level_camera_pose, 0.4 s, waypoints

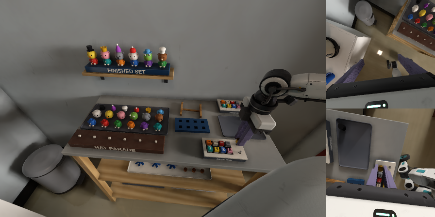R 302 457 322, 0 100 0, -9 0 -100, 20. L -475 207 156, 0 100 0, 88 0 48, 128. Base. Head -29 42. Camera 518, 0 67 74, 100 0 0
R576614331500600500491500400020 L381552289500600500588500548128 B500500500 E500500

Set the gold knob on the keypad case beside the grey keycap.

R575617330500600500490500400000
